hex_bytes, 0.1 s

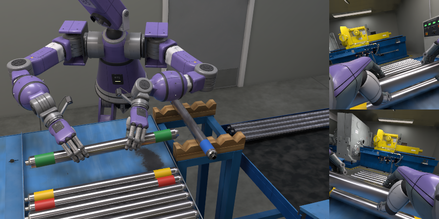R -253 789 1052, 54 83 -15, 30 -36 -89, 28, tips 13 24 124, 22 68 126, 5 65 125, -12 64 122. L -110 786 1102, -30 85 -44, -30 36 89, 26, tips 14 -24 124, 21 -67 125, 4 -64 124, -12 -60 120. Base. Camera 1843, 1 50 86, 100 -2 0

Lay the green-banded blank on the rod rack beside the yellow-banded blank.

800800800800800800DDC800800800800800800800800800800800800800800800800800800E1B8008008008008008008008008008008008008207DB80D
